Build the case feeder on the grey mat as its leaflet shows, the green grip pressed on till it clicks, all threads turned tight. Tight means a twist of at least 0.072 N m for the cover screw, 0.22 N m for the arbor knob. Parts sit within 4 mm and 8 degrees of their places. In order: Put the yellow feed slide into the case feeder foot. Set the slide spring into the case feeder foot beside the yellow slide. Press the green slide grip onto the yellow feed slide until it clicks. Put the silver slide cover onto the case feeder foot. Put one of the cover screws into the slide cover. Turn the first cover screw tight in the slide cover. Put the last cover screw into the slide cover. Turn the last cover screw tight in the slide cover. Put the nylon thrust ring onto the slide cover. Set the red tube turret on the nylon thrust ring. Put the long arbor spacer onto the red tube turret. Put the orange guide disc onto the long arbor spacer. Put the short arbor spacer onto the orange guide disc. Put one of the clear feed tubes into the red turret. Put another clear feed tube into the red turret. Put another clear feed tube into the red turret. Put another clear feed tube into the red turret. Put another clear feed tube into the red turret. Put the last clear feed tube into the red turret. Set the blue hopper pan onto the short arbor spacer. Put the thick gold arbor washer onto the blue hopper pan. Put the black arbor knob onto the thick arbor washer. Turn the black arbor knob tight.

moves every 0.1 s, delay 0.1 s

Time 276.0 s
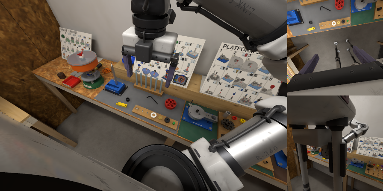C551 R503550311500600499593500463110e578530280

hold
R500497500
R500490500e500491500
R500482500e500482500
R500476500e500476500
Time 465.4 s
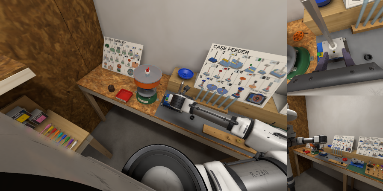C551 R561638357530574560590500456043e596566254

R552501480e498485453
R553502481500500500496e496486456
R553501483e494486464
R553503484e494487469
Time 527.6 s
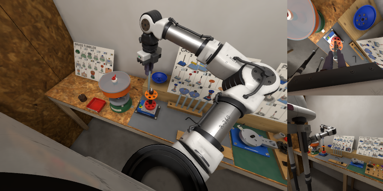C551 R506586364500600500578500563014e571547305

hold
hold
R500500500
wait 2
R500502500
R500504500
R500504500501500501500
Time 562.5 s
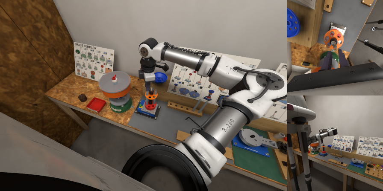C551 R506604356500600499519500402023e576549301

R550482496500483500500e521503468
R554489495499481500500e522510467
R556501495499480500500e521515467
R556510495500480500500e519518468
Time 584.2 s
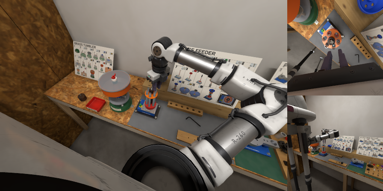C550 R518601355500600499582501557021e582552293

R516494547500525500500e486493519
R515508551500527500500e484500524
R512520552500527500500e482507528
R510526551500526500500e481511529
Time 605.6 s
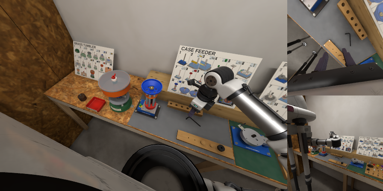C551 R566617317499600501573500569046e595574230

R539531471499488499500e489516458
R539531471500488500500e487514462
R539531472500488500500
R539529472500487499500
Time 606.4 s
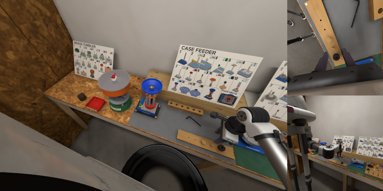C551 R598641294499600501545500590046e584585204

R523518483500492499500
R512510491
hold
hold
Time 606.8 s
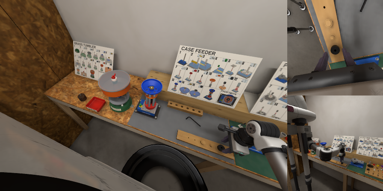C551 R606648288500600501536499593046e582587201

R500500500
hold
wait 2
R500510500499500501500
R500520500
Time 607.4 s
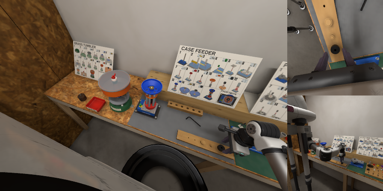C551 R606649288500600501537499593046e582588201

R500522501
R500517500
R500509500
hold
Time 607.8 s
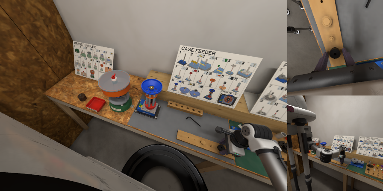C551 R606656288499600500536500593046e582591202

hold
R500500500500500500494
hold
hold
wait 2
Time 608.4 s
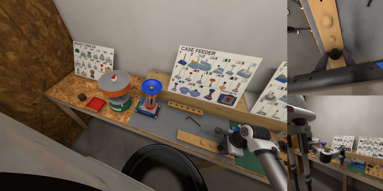C551 R606657288499600500536500593040e582592202

R500500500500500500494
hold
R500500500500500500494
hold
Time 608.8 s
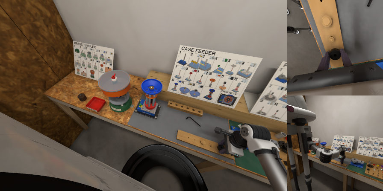C551 R606657288499600500536500593033e582592202

R500500500500500500494
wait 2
R499488501500499500500
R496475503500497500500
R487467509500490500500e506481504
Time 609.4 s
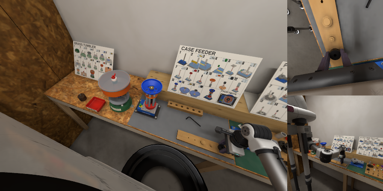C551 R606652289499600500535500594033e582590202

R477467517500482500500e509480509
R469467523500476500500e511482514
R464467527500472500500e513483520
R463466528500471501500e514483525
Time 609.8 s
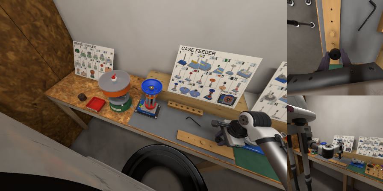C551 R596640296500600500510500600033e585584205

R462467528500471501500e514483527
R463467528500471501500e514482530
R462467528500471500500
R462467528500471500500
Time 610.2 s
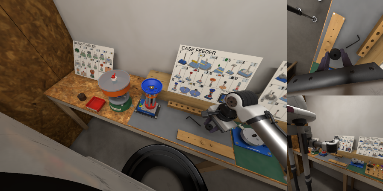C551 R579622308500600499463500593034e592572220

R463466528501471500500
R463467528500471501500e509483541
R463467528500471501500e506476544
R462468528500471500500e502464543
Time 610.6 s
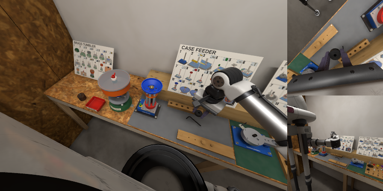C551 R565611319499600500432500573033e595569233

R462468527501471500500e498466543
R462468528500471500500e498476544
R461470529500470501500e495485550
R459477530500468500500e492486552
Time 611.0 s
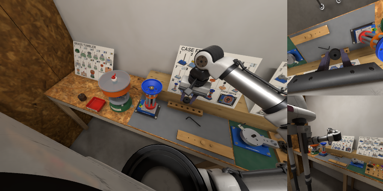C550 R550599330500600500408500539033e595557251

R457484531500467500500e487478549
R456491533501466500500e484481549
R456497533501465500500e482493552
R456501533500465500500e481502553
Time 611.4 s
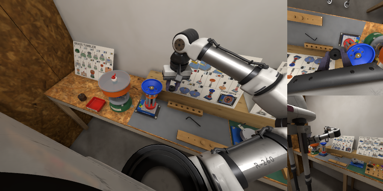C550 R530593345500600500401500485033e588549278

R458505531500468500500e480506549
R470513522501477500500e486510534
R484520512501488500500e494511517
R495515504500496501500
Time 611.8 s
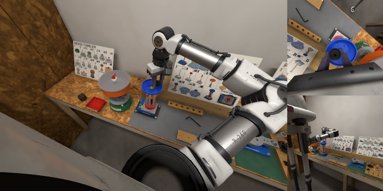C551 R518597354500600500411500454033e582551292

R499506501500499501500
hold
hold
hold
hold
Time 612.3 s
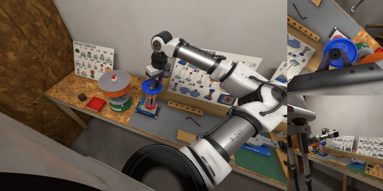C551 R517599355500600500412500452033e582553293

hold
R493500503
R486500506
R485503507
R490506505
R496505502
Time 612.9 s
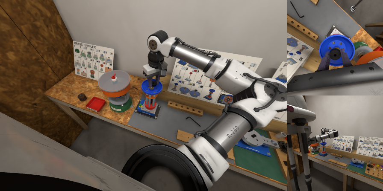C551 R513600356500600500412500452033e579553297

hold
R499500500
hold
hold
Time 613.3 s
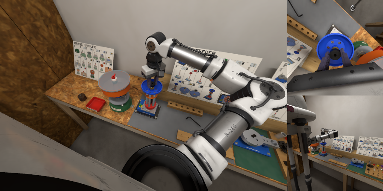C551 R511601357500600500412500452033e579554298

hold
R501502500
R501505500
R500507500
R500506500
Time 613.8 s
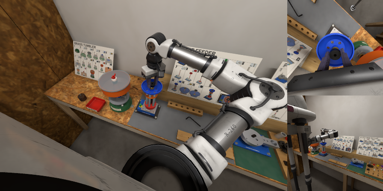C551 R512602357500600500412500452033e579555298

R500504500
hold
hold
R500501500500511499500e500493498
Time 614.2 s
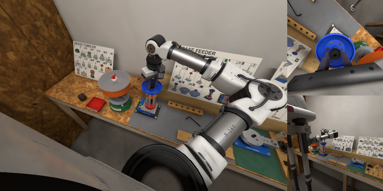C551 R511603357499600500412499452033e579555299

R500501500501525499500
R501501500501541500500e499488496
R501501500500553500500e498485496
R501501500500559500500
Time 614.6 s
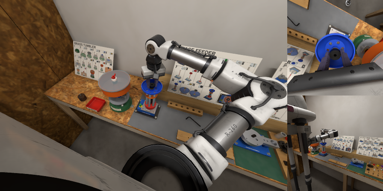C551 R511603357500600501402500482033e579552298

R501501500500560500500e497482496
R501501500500560500500
R501501500500560500500
R501501500500560500500e500498499
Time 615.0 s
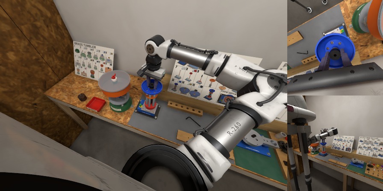C550 R511604357501600500428500570033e577545296

R501501499500559500500
R501501499500559501500e502505500
R501501499501560501500
R501501499501560500500e502504499
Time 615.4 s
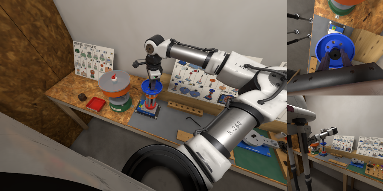C551 R511604357501600500494501600033e577545296

R501501499500560500500
R501501499500560500500
R501501498500560500500e502502499
R501501498500560500500
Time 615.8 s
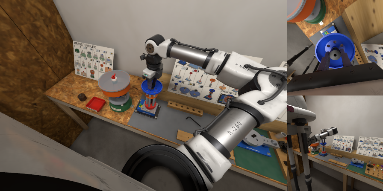C551 R511603357500600500579500562033e577544296

R501501498500559500500e502503499
R501501498500559500500e501501499
R500501498500560501500
R500501498500560501500e501501499
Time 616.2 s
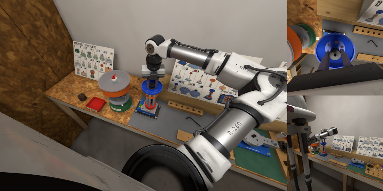C551 R512603357500600500600500493033e577545296

R500501498500560501500
R500501499500559501500e501501499
R500501499500559501500e502503499
R500501499500560501500
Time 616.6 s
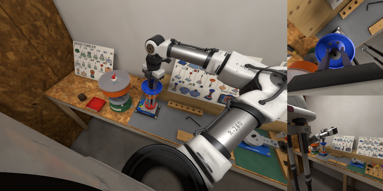C551 R511604357500600500551500414033e577544296

R500501499501558501510
R500501499501548501509
R500501499500535501500e497488496
R500501499500519500500
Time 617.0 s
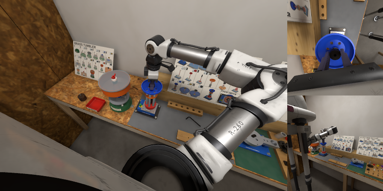C551 R511604357500600500479500402033e576540295

R500501499500507500500
hold
hold
hold
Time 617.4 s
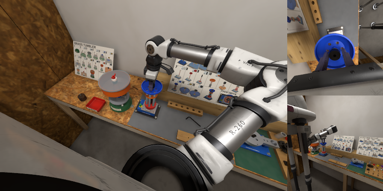C551 R511604357500600500469500405042e576539294

hold
R500500500500488500500
R500500500500474500500
R500500500500459500500
R500500500500448500500e504516504
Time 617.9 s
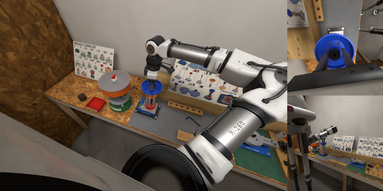C551 R511604357499600500492500400042e577543295

R500500500500442499500
R500500500500441499500e503516505
R500501500500440500500
R500500500500440500500e502516504
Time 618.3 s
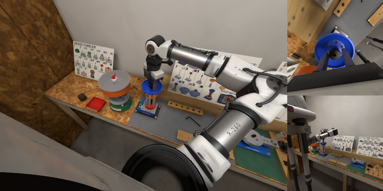C551 R511604357500600500559500420042e578548297

R500500500500440499500
R500500500500441499500e501513504
R500500500500441500500
R501500500499441499500
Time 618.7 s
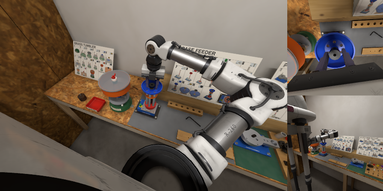C551 R512604357500600500600500502042e579557299

R501500500500440499500e500511503
R500501500500440499500
R500500500500440500500e500500500
R500500500500441500500e500493498
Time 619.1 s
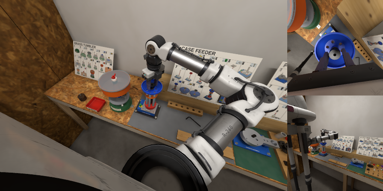C551 R512604357500600500564500577042e579560300

R501500500500441499500
R500501500500440499500e500508502
R500500501500440500500e499496500
R500500501500441500500e500493498
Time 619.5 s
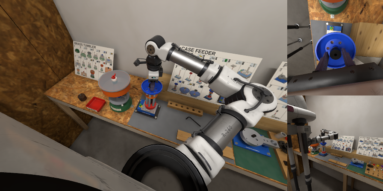C551 R512604357501600500495500600042e579561300

R500499500500441499500
R500500500500440499500e500511503
R500500501500440500500e500496499
R499500500500440500500e500493498
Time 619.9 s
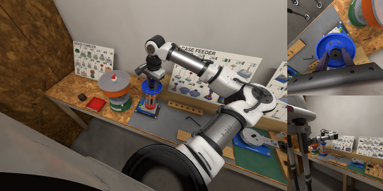C551 R512604357500600500415500553042e579561300

R500500499500441500500
R500500500500443500494e500510502
R500500501500452500500
R499500500500465499500
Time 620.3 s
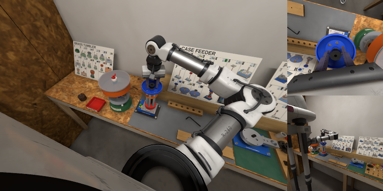C551 R512604357500600500401500483042e579562300

R499500499500481499500
R500500500500493500494
hold
R500500500500500500494
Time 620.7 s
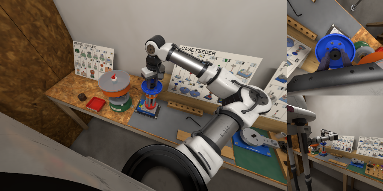C551 R511604357500600500412500452033e579564301

hold
R500500500500500500494
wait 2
R500500500500512500500e500495499
R500500500500526500500
R501500500500541500500e501491497
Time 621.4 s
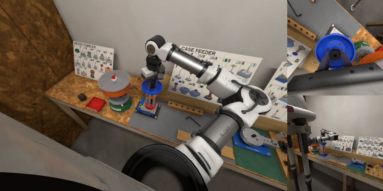C551 R511604357500600500410500457033e579563301

R501500500500552500500
R501500500500558500500e501488496
R501500500501560501500e500484495
R501500500501560500500
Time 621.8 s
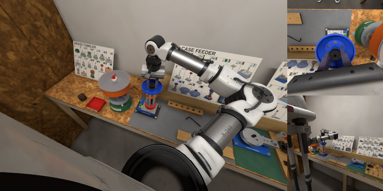C551 R511604357500600500406500533033e579557299

R501500500500560500500e500486496
R502500500500560501500
R502500500501560500500e499484495
R502500500501560500500e498481494
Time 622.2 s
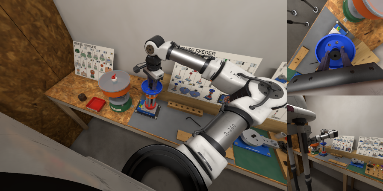C551 R511604357500600500454500589033e579554299

R502500499501560500500
R502500499500560500500e498483494
R502500499500559500500
R502500498500559500500e501497497
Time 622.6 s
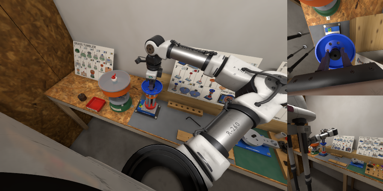C551 R511604357500600499546500589033e577545296

R501500498500560500500
R501500498500560500500e501498498
R501500498500560500500e501500499
R501500498500559500500
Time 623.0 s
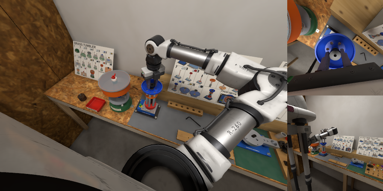C551 R511604357500600499594500534033e577545296

R501500498500559500500e501502499
R500500498500560501500
R500500498500560501500e501499498
R500500498500560501500e502501498
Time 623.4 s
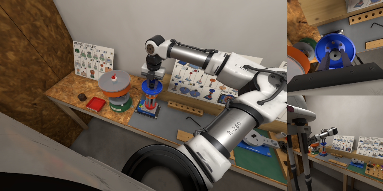C551 R511604357500600499582500443033e577544296

R500500498501559501500
R500500499501559501500e502504499
R499500499501558501510
R499500499501548501509
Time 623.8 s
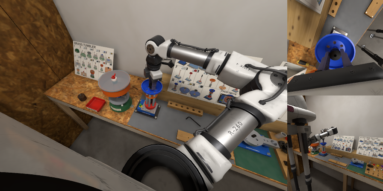C551 R512604357500600500511500401033e577544296

R499500499501535501500
R500500500501519500500
R501500500500507500500
hold
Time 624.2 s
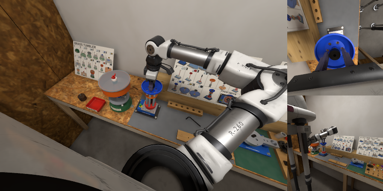C551 R511604357500600501469500405042e577542295

R500500500
hold
hold
R500500500500488500500
R500500500500475500500
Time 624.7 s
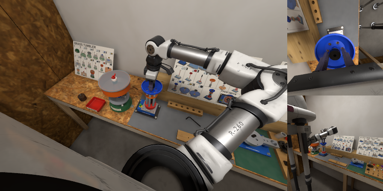C551 R511604357500600500474500403042e577543295

R500500500500459500500
R500500500500448499500e503515504
R500500500500442499500
R500500500500440499500e502516505
